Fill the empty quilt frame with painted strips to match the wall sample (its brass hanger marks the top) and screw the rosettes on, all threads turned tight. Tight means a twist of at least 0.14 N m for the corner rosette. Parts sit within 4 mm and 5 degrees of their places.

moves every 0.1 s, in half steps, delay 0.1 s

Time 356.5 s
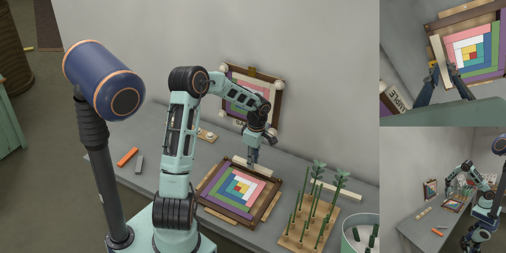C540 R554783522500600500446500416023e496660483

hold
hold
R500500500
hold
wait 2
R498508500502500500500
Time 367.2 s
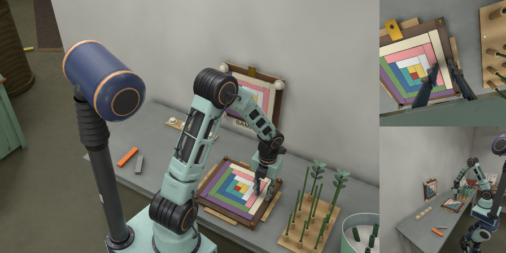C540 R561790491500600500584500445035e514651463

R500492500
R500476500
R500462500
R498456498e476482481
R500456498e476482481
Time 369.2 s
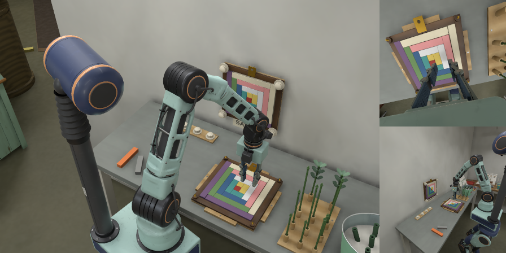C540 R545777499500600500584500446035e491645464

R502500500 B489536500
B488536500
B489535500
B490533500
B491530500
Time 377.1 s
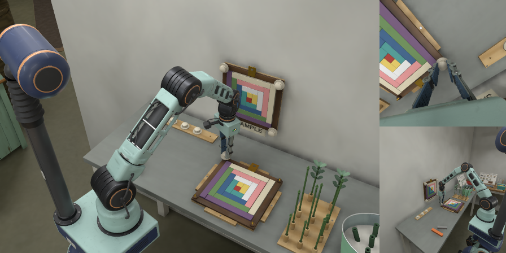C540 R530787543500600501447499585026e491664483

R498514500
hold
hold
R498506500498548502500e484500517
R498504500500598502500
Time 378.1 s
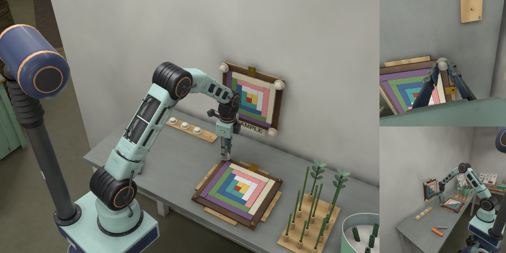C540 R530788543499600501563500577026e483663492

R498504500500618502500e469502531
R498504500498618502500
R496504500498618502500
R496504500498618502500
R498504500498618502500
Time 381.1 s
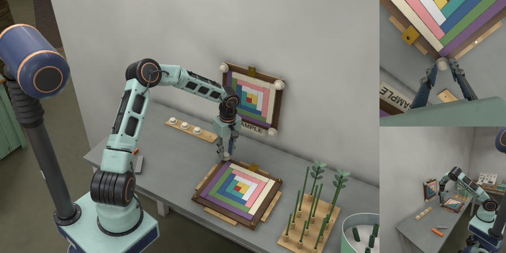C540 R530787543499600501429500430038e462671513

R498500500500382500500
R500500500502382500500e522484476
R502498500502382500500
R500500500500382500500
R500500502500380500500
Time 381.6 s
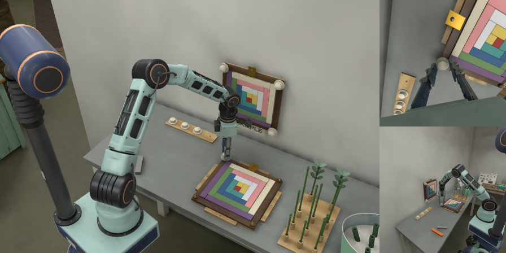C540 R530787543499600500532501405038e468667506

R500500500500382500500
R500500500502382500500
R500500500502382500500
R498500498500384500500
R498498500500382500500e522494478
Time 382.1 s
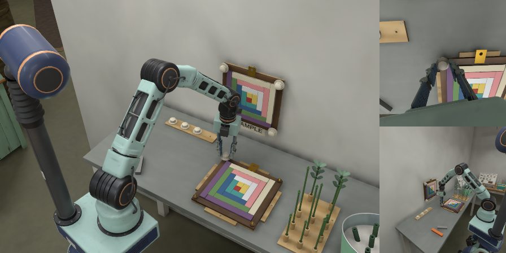C540 R530787543499600500599501488038e476664498

R500498500500380500500
R500500502502380500500
R500502500502382500500
R500502498500384500500
R500502500500382500500
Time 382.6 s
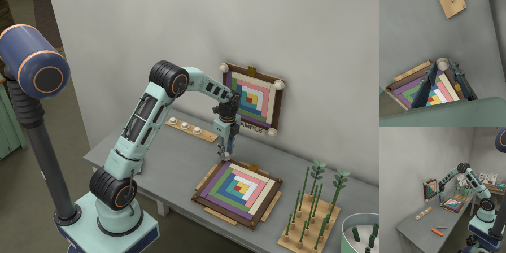C540 R530787543499600500553500585038e483663491

R500504500500382500500e524502480
R500504500502398500480
R498502500500484500500
R500502500500572500500
R500500502500610500500
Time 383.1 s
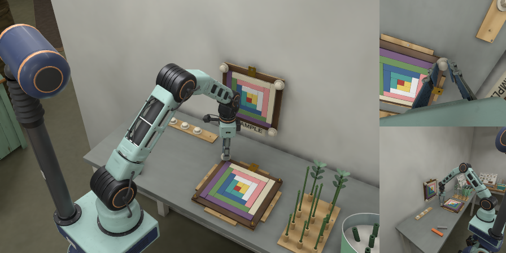C540 R530788543499600500518500598026e486663489

R500500500500618500500
R500500500500618500500
R500500498500620500500e469504529
R500500498498620502500
R498500498498618502500
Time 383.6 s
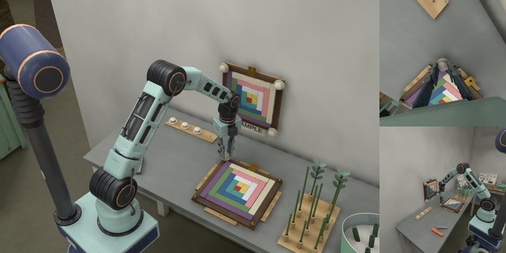C540 R530788543499600501597501526026e478664496

R498500498498618500500
R498500498498620502500
R498500498498618502500
R498500498498616502500e471512531
R498500498500618502500
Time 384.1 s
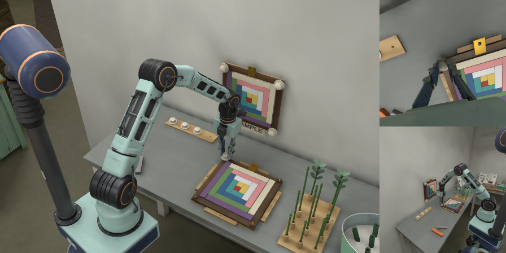C540 R530788543499600501565501424026e471666503

R498500498498618502500
R496500500498620502500
R496500500498620500500
R496500500498618500500
R498500500498618502500e471524531
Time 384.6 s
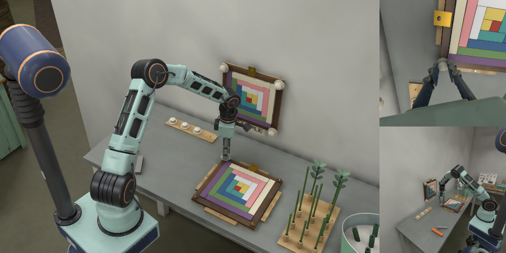C540 R530788543500600501460501409026e464670510

R498500500498616502500
R498500502498618502500
R498502502498620502500
R498502502498618502500
R500502502498618502500e475532528
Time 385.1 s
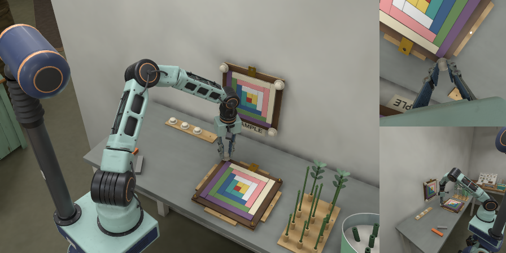C540 R530788543499600501400499496026e457676518

R500502502498612502500
R500500502500568500500
R500500502500522500500
hold
R500500502500500500500
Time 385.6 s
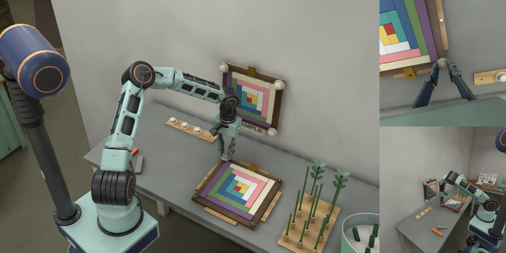C540 R530788543499600500412499547026e454680521

hold
hold
R500500502500448500512
R500498502502398500500
R500498500502380500500
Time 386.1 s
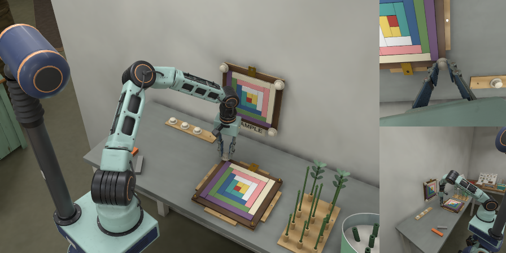C540 R530788543499600500401499512037e456677519

R502498498500382500500e520476478
R500498500500380500500
R500496500502380500500
R500498498502382500500
R500500498502382500500e522482476
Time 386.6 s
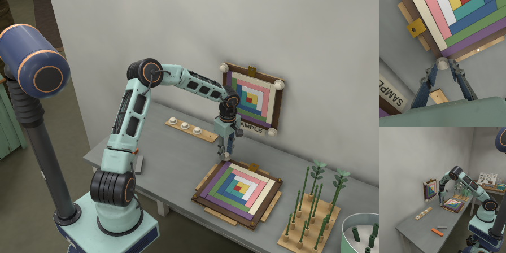C540 R530787543499600500446500416038e463670512

R500500500502380500500
R500500500500382500500
R500498500500382500500
R500500502502384500500
R500498500502382500500
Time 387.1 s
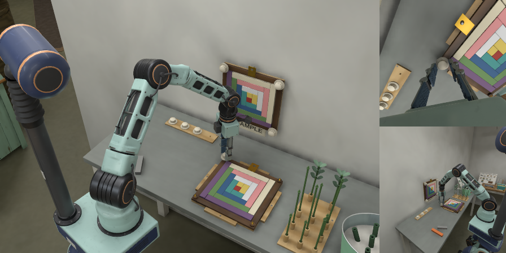C540 R530787543499600500553501415038e470666504

R500500498500382500500
R500500500500382500500e522492478
R500500500502382500500
R500500500502382500500
R500500500500384500500
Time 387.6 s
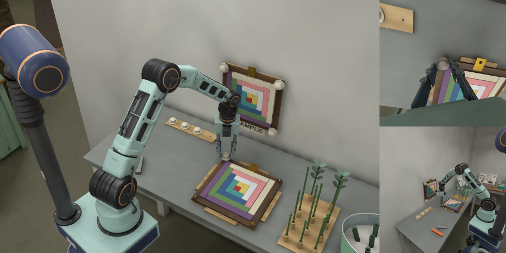C540 R530787543499600500599501510038e477663497

R500500502500382500500
R500500500502380500500
R500500500502382500500e522498476
R498502500500382500500
R498504500500382500500
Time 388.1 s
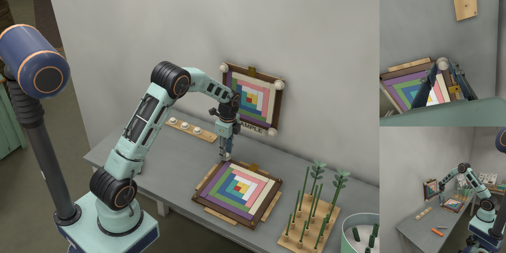C540 R529788543499600500534500594038e484663490

R500504498502398500480
R500502500502482500500
R500502502500572500500
R500500500498612500500
R500500500500620500500
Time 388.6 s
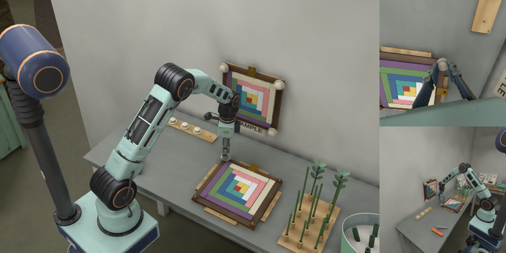C540 R530788543499600501539500592026e484663490

R500500500500620500500e467500531
R500500500498618502500
R498500498498618502500
R498500498498620502500
R498500498498618502500
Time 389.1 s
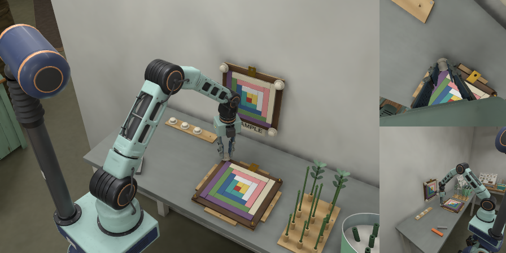C540 R530788543499600501600500504026e477664498

R498500498498618502500
R498502498498618502500
R498502498498618502500e471514531
R496502498498618502500
R496502498500618502500
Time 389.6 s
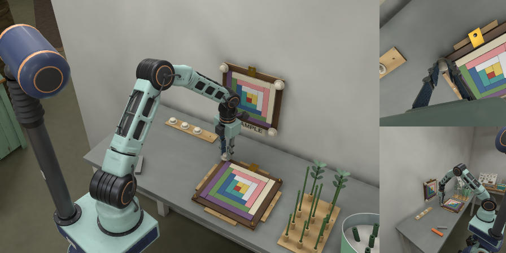C540 R530788543500600501547500412026e469666505

R496502500500620502500
R496502500500618502500e473522531
R496502500500618502500
R496502500500618502500
R498502502498618502500
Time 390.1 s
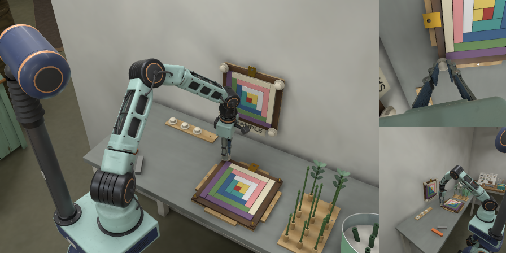C540 R530788543500600501441500419026e462671512

R498502502498620502500
R498502502498620500500
R498502502498618500500e473530527
R500502502500618502500
R500502502500610502500
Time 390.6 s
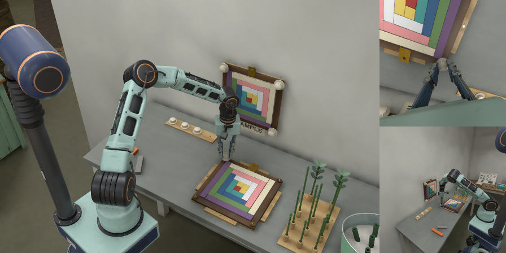C540 R530788543499600501402499519026e456678519

R500502502498568502500
R500502502498524500500
hold
hold
R500500502502450500512e507490493
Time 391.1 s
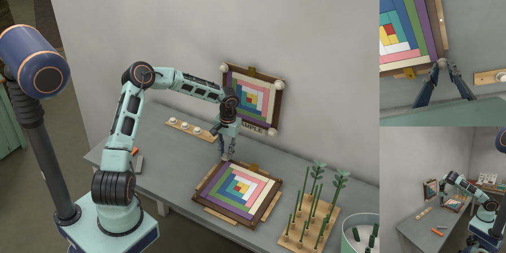C540 R530788543499600500412499548026e454680521

R500500502502400500500
R500498500500380500500
R502496498500380500500
R500496500502380500500
R500498500502382500500e520476476
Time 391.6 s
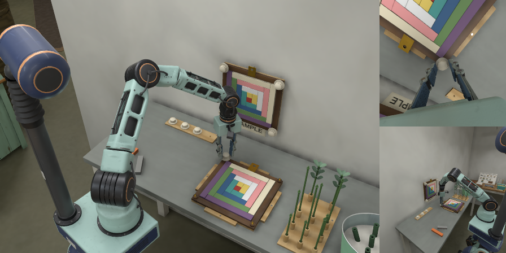C540 R530788543499600500414499448038e460673515

R500498498502380500500
R500500500500382500500
R500500500500384500500
R498500500502380500500
R500498500502382500500e522484476
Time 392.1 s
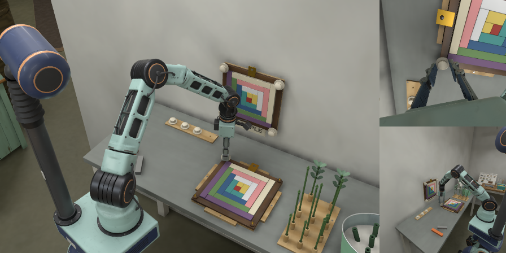C540 R530788543499600500510500401038e467668507

R500500500502382500500
R500500502500382500500
R500500498500382500500
R500498500502380500500
R500500500502382500500
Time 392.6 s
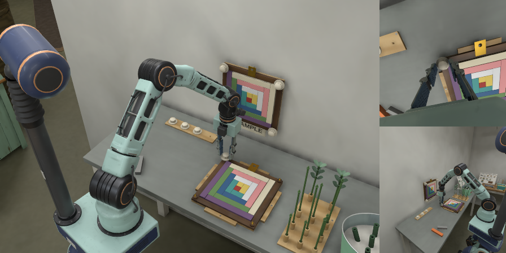C540 R530788543499600500594501466038e474664500

R500500500500382500500
R500500500500382500500e522496478
R500500500502380500500
R500500500502382500500
R500502500500382500500
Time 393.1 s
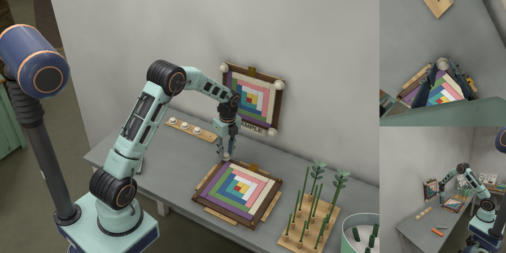C540 R530788543499600500571500571038e481663493

R498504500500384500500
R498504500502384500500
R500502500502400500480
R500502500500482500500e500500502
R500502500500570500500
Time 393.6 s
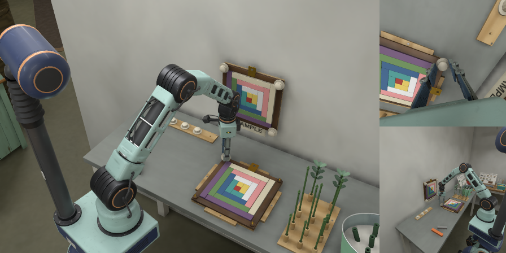C540 R530788543499600500499500600030e487664488

R500500502500610500500
R500500500500620500500
R500500498498620500500
R500500498498620500500
R500500498498618500500e467504529
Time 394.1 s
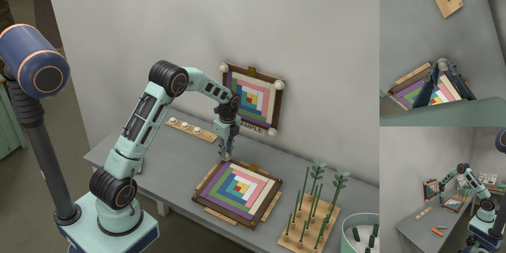C540 R530789543499600501588500547026e480663495

R498500498498618502500
R498500498498618502500
R498500498498618502500
R498500498498618502500
R498500498498618502500e471512529
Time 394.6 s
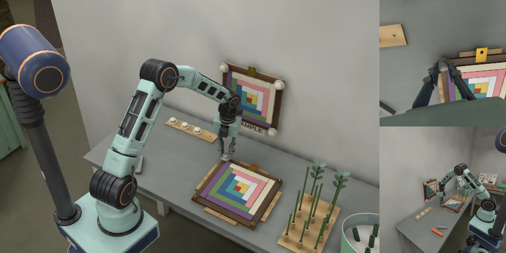C540 R530789543500600501581501441026e472665502

R496500498500618502500
R496500498500618502500
R496500498498618502500
R496500500498620502500e471520531
R496500500500616502500
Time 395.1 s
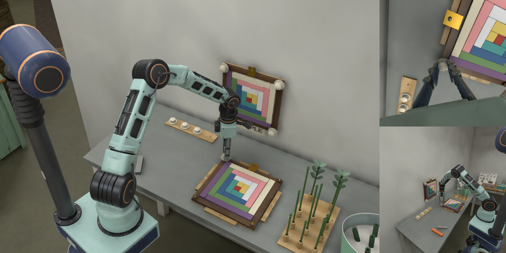C540 R530789543499600501481501402026e465669510

R496500500498618502500
R496500502498618502500
R496500502498618502500e471528529
R498500502498618502500
R498500502498620502500
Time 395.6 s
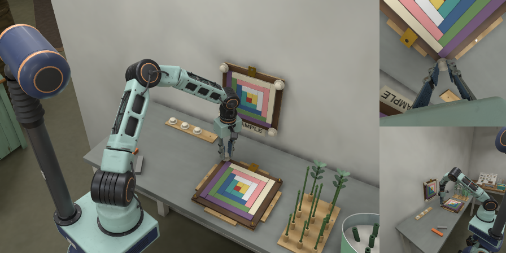C540 R530789543499600501403499474026e458676517

R498500502498618500500
R500500502498610500500
R500500502500568502500
R500500502500522500500
R500500502
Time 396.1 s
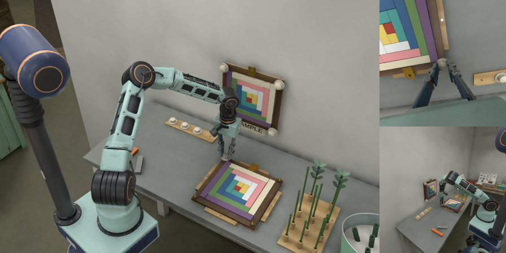C540 R530789543499600500412499547026e454680521

hold
R500500502500492500513
R500498502500450500500e507492495
R500498500500404500500
R500496498502384500500
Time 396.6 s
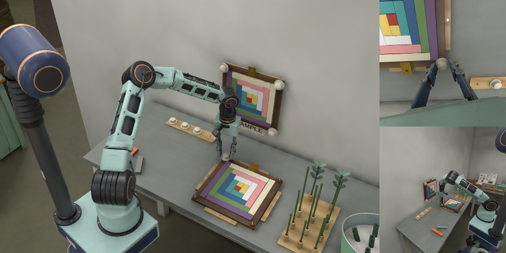C540 R530788543499600500401499512039e456678520

R500496498502382500500
R500496500500382500500e520478478
R500498500500382500500
R500500500502382500500
R500498498502382500500
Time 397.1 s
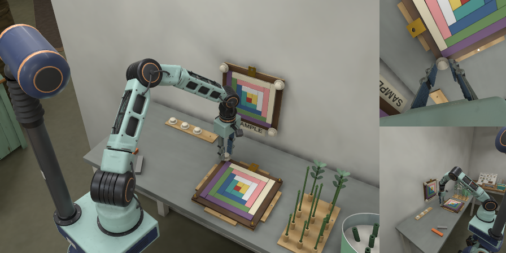C540 R530788543499600501446500416039e462671512

R500498500500382500500
R500500502500382500500e522486478
R500500500502380500500
R500500500502384500500
R500498500500382500500
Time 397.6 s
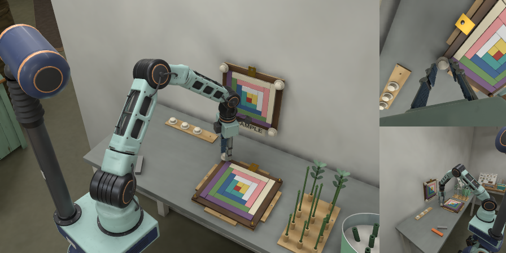C540 R530788543499600501552501415039e469666505

R500500500500382500500
R500500500502382500500e522490476
R500500498502382500500
R498500500500382500500
R500500500500382500500
